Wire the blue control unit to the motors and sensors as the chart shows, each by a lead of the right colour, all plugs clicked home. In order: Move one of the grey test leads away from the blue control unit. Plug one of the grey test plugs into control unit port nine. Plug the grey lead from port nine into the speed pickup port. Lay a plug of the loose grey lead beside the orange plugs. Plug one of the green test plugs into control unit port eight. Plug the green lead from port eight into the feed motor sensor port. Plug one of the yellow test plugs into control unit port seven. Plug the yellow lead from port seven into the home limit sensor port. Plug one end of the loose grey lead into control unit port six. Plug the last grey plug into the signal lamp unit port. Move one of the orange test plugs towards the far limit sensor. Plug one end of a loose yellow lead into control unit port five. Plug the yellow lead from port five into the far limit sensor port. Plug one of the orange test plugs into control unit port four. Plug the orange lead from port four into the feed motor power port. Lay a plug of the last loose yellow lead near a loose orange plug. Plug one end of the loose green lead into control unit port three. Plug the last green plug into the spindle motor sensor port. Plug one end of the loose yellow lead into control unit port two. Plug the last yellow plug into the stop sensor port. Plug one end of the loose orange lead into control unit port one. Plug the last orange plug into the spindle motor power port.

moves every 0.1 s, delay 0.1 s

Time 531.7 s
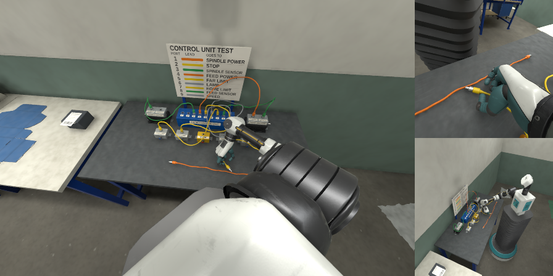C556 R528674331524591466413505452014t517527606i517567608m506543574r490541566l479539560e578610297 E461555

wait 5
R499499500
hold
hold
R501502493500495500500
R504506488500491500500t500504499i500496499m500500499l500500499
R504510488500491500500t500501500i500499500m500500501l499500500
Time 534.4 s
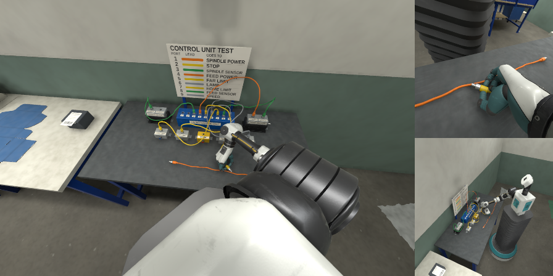C556 R530682327527591469419504442002t518534605i518559607m507543572r490540564l479539558e573616293 E461555

Rm500500497r500500497
Rm500500497r500500497l501500497
Rt503522487i505478486m500500497r500500497
Rm500500497r500500497l500500498
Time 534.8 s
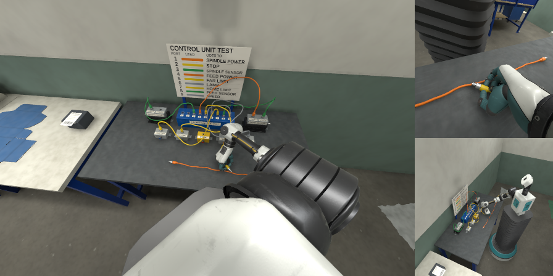C556 R530682327527591469419504442001t518536605i518559607m507543569r490540561l479539555e573616293 E461555

hold
Rt503522486m500500497r500501498l500501498
R501499500
R501498500
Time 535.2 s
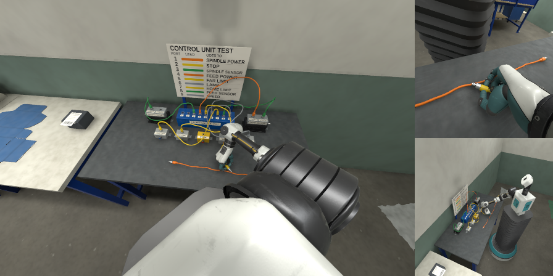C556 R530682327527591469419504442001t518536605i518559607m507543565r491541558l479540552e573616293 E461555

R500496500m500501498r499501499l500501499
R500494499
R499491499
R499490499i505477485m500501500r500501499l500501499
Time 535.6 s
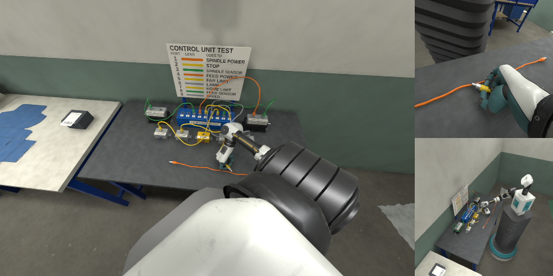C556 R530680327527591470419505442001t518536605i518559607m507544563r490542557l479541551e574615293 E461555

R499491500
R499492500
hold
hold
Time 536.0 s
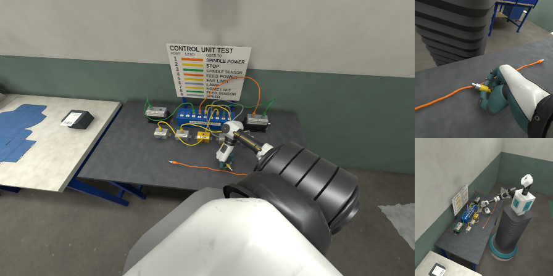C556 R530677327527591470419505442002t518535606i518559607m507545563r490542556l478542551e576613294 E461555

hold
R497493502
R495486505
R492480509
R491477511
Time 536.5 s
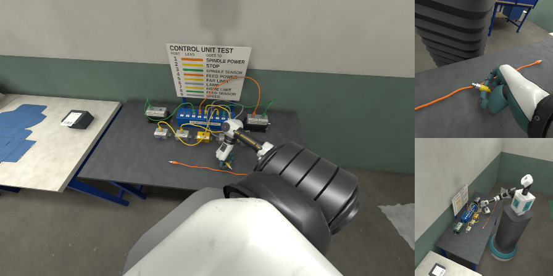C556 R529675328527591470419505442002t518535606i518559607m507545563r490542556l478542551e576612295 E461555

R490476512502501499500
R488476514504502500500
R486477517508504500500
R484479519512507501500
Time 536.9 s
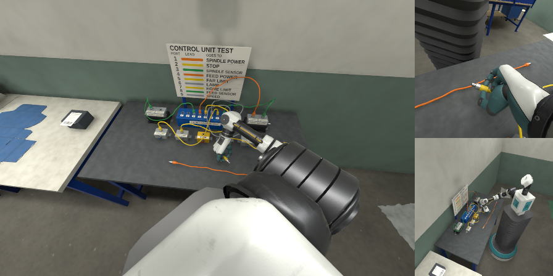C556 R525664334527592473418508444002t518535606i518559607m507545563r490542556l478542551e577608301 E461555

R482478521515509501500
R481478521516509501500
R480478520517509500500
R481478519517509500500
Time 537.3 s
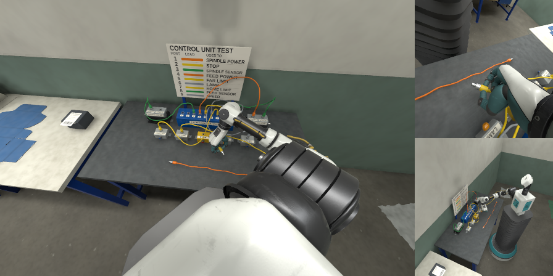C556 R519657343524596488412517455002t518535606i518559607m507545563r490542556l478542551e579605303 E461555

R480477518517509501500
R480477517517509501500
R480477517517509501500
R480477517517509501500
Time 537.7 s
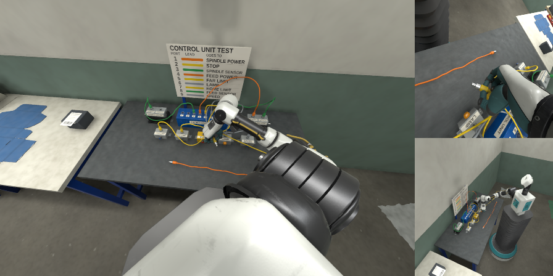C556 R511648352524597509407525473002t518535606i518559607m507545563r490542556l478542551e578605304 E461555

R480477517517509500500
R479477517517509500500
R479478518517509500500
R479478519517509500500
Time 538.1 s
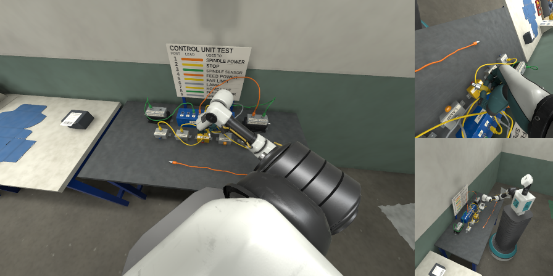C556 R503638360525592528404528492002t518535606i518559607m507545563r490542556l478542551e566616301 E461555

R479479520517509500500
R480480521517509500500
R481482521517509500500
R480482523517509500500
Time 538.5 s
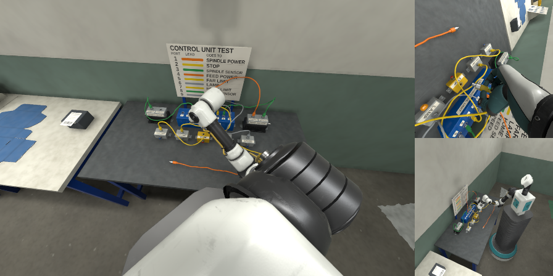C556 R495629370530584546405527512002t518535606i518559607m507545563r490542556l478542551e542625295 E461555

R480483525517509500500
R480484527518509500500
R481487529518509500500
R481488532518510500500
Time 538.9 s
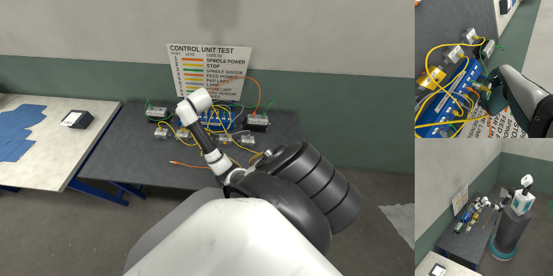C556 R488622381537571560407521531002t518535606i518559607m507545563r490542556l478542551e522627291 E461555

R481490535518510500500
R482492537517509500500
R482494540517508500500
R482497543517508500500
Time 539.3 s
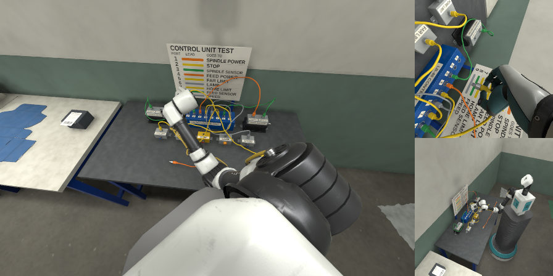C556 R480617399547553570414510551002t518535606i518559607m507545563r490542556l478542551e509623294 E461555

R485505538515507500500
R489514531513506500500
R493528519508503500500
R497538508504501500500
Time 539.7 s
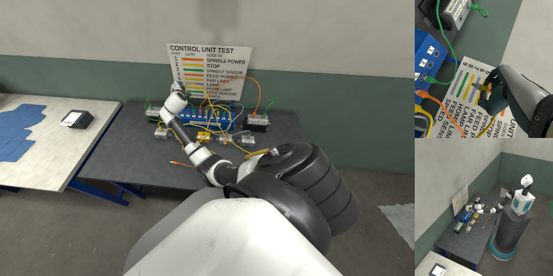C556 R475619412555540574420500560002t518535606i518559607m507545563r490542556l478542551e507620299 E461555

R501543501
R501544499
R501539499
R501533499
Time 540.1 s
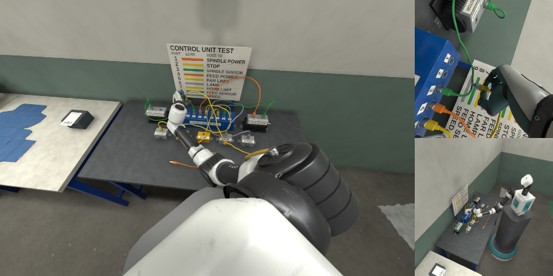C556 R474638415556538574420498561002t518535606i518559607m507545563r490542556l478542551e510620299 E461555

R501524499
R500516499
R500507498
hold
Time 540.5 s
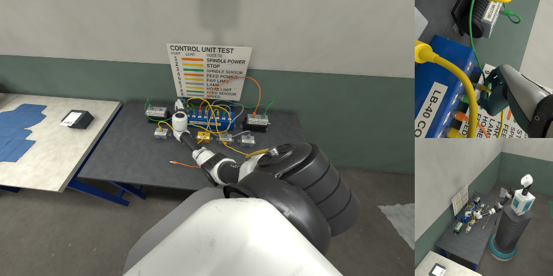C556 R474648415555537574420498560002t518535606i518559607m507545563r490542556l478542551e511620300 E461555

hold
R500498499
hold
hold
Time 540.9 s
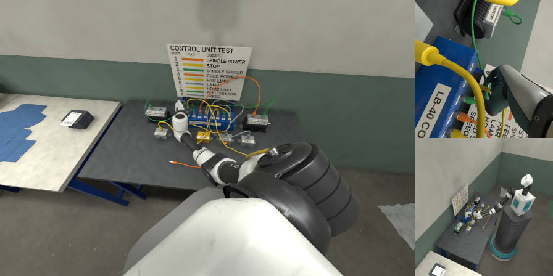C556 R474649415555538574420498560002t518535606i518559607m507545563r490542556l478542551e511620300 E461555

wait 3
R500497498
hold
R500498498
hold
hold
R500501499
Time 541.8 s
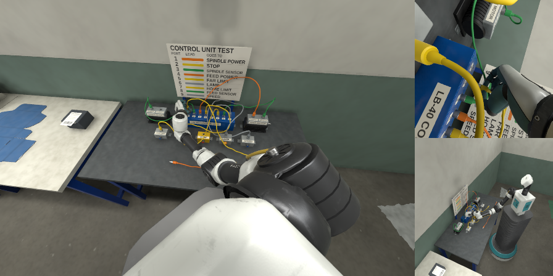C556 R474648415555538574420498560002t518535606i518559607m507545563r490542556l478542551e511620300 E461555

R500504499500500498500
R500505499
R500505499
R500504499
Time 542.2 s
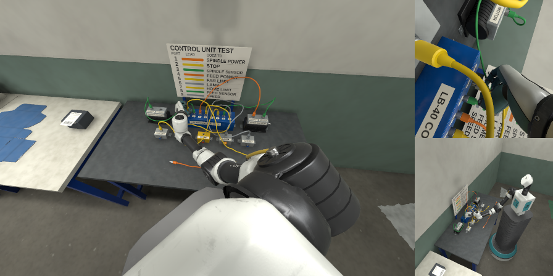C556 R474651415556537574420499560002t518535606i518559607m507545563r490542556l478542551e511620301 E461555

R500503499
R500502499
R500502499
hold
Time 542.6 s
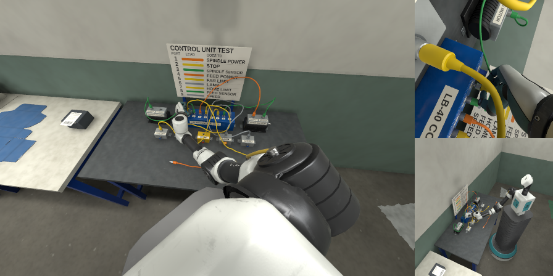C556 R474652415556537574420499560002t517535606i518559607m507545563r490542556l478542551e511620301 E461555

hold
R501501499500499499500
hold
hold
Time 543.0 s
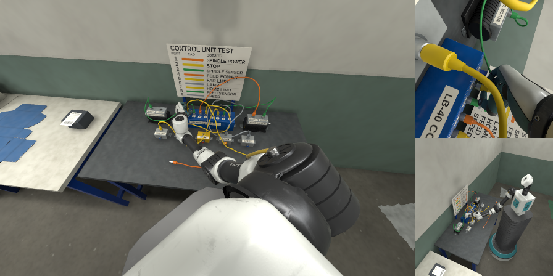C556 R474652415555536575420500560002t517536605i518559607m507545563r490542556l478542551e511620301 E461555

hold
R500502498502500501500
R500504498503500502500
R501506498502500503500
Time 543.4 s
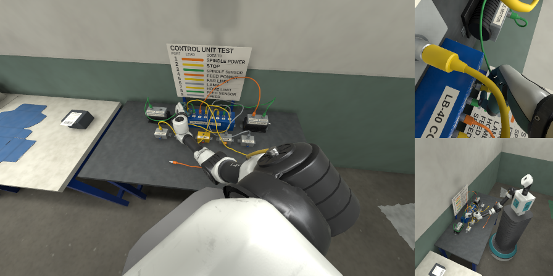C556 R474653415555535576420498560002t516536606i518559607m507545563r490542556l478542551e511620301 E461555

R502508498501500502500
R502510498502500502500
R502513498502500502500
R502516498501500502500
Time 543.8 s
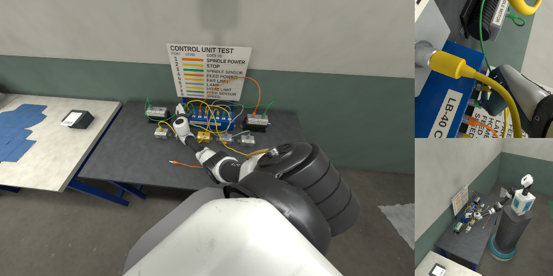C556 R474654416554535577420492559001t515536605i518559607m507545563r490542556l478542551e512620302 E461555

R502518497500500501500
R502515497
hold
R501510498
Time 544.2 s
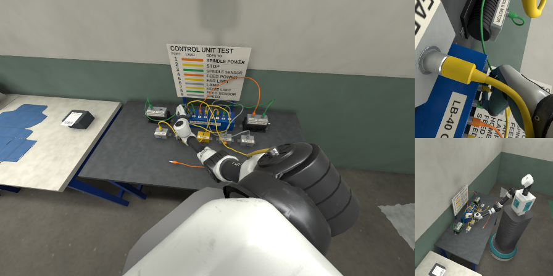C555 R474655416553535577420489559001t513536605i518559607m507545563r490542556l478542551e513620304 E461555

R501507498497500498500
R501503498497500496500
R501500498497500495500
R500499498498500496500
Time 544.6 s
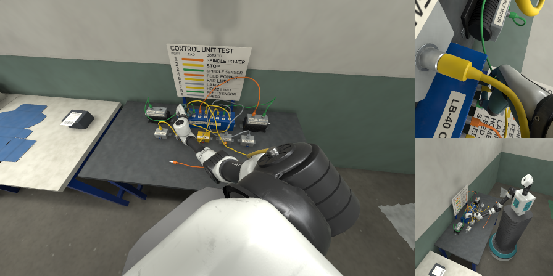C556 R474655416554536576420493560001t515536605i518559607m507545563r490542556l478542551e513620303 E461555

R500499498498500497500
hold
R501499498
hold
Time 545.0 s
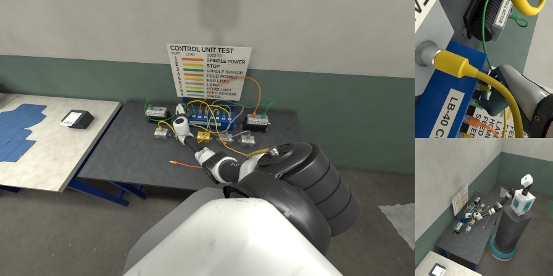C556 R474655415555536576420496560002t516536605i518559607m507545563r490542556l478542551e512620302 E461555

hold
R500499498r500501500
R499498498500500501500t504516491i504484490m500499502r500500502l500499501
R497495494t502504498i501497497m500500506r500499504l501499503
R493491488t501495500i499505500m500499510r500499506l501498507
R488486483t500483501i498519500m500499508r500499504l500499505
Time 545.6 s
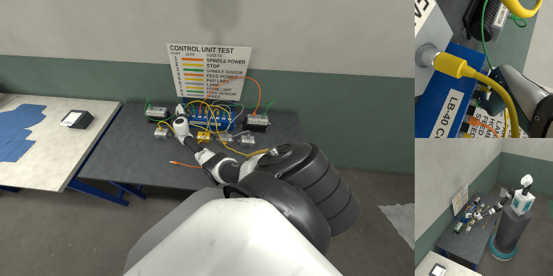C556 R474654414554537575420496560003t517535606i518561608m507544567r490542559l479540553e512620300 E461555

R486480480t498475509i496532512m500500502l500499503
R490473484t497478512i498522512m500500502r500500502l500500502
R494466490i499509508
R497457496t498496504r500500502l500500502
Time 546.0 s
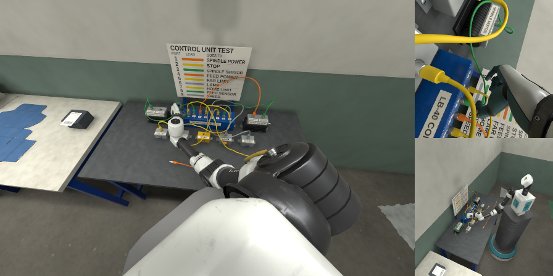C556 R469644407554537576420496560043t515508617i515588620m507543574r490541563l478539558e509623294 E461555

R499453498t499499502r500500502
R499450499t501499501
R500452498r500499501
R505457494498499499500r500499501
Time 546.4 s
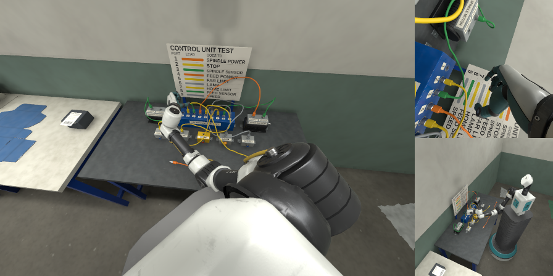C556 R469624407554537576420495560044t515507619i515587620m507543574r490541565l478539559e505621293 E461555

R512466489495497499500
R523480480491495500500
R533492473487493500500
R538499468484491500500
